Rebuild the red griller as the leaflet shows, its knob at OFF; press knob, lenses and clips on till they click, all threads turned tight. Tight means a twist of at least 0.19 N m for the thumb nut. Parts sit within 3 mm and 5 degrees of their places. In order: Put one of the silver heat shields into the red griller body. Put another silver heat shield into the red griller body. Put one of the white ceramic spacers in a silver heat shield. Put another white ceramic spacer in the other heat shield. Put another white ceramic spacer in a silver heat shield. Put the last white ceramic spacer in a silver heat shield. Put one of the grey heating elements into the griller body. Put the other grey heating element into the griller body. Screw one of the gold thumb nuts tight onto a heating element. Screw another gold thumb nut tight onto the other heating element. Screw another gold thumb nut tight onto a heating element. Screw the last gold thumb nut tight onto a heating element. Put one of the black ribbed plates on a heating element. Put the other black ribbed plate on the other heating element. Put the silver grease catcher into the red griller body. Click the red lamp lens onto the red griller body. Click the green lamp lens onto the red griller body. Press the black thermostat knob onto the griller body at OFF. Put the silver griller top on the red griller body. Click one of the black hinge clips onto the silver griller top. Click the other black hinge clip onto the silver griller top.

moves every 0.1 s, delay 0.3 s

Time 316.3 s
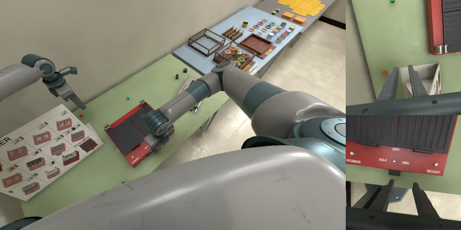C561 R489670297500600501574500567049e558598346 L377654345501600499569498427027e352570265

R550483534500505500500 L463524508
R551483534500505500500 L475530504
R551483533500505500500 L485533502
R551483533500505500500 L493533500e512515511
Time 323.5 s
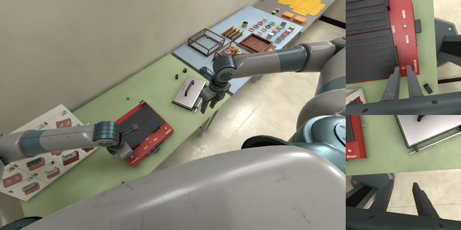C561 R546650337500600500586500552049e628564329 L447672284500600500569501427017e365599266

hold
hold
hold
hold
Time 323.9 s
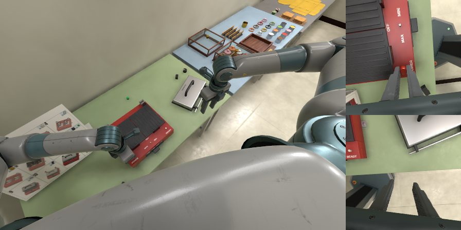C561 R546650337500600500586500552049e628564329 L448674282500600500569500427017e365601265

L499500500
hold
L499500499
hold
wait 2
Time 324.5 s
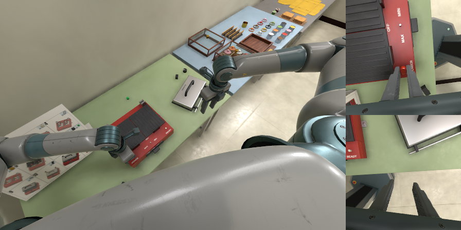C561 R546650337500600500586500552049e628564329 L448674282500600500569500427017e365601265

L499500498
L499501497
L499503496
L500504496
L500505497
L500505498
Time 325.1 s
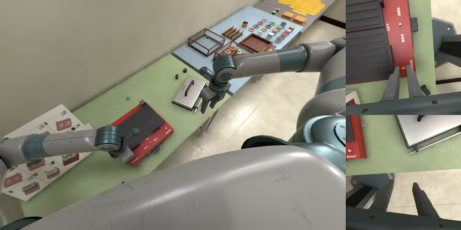C561 R546650337500600500586500552049e628564329 L448674282500600500569500427017e365601265

L499505499
L499505499
L499505499
L500505499
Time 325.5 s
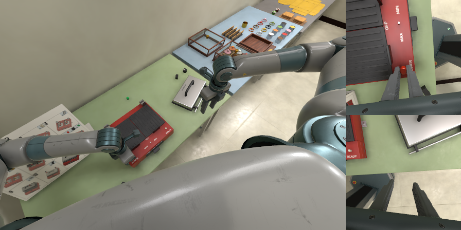C561 R546650337500600500586500552049e628564329 L448676281500600500569500427017e365602264

L500504499
L500503499
hold
hold
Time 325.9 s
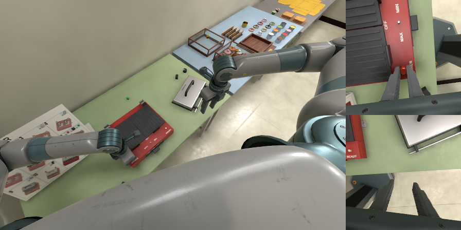C561 R546650337500600500586500552049e628564329 L448678281501600500569500427017e365603263

hold
L499503499
L499505499
L499507499
L499508499
L499509499
hold
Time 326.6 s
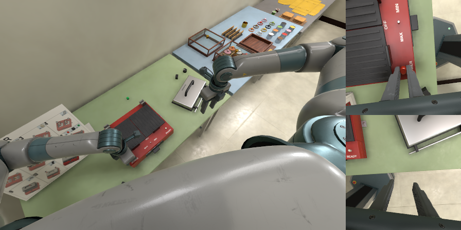C561 R546650337500600500586500552049e628564329 L448679282501600500569500427017e365603263

hold
hold
hold
L499504499
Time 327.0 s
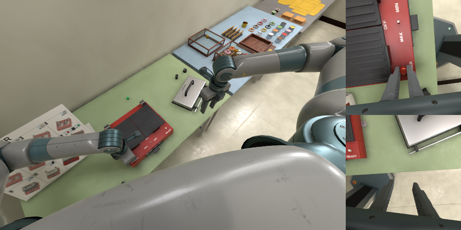C561 R546650337500600500586500552049e628564329 L448680282501600500569500427017e365604263

L499502499
L499499499
L499497499
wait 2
L500499498
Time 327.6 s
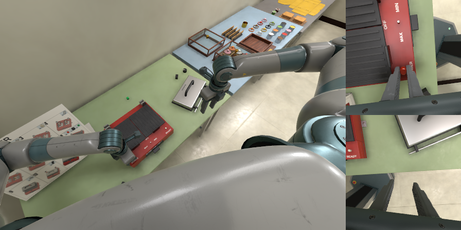C561 R546650337500600500586500552049e628564329 L448679282501600500569500427017e365604263

hold
hold
hold
L500499499
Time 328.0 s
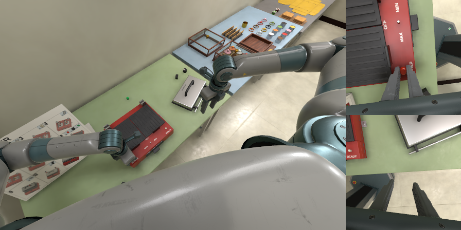C561 R546650337500600500586500552049e628564329 L448680281500600500569500427017e365604262

hold
hold
hold
L500499499500500500510
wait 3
L499500499
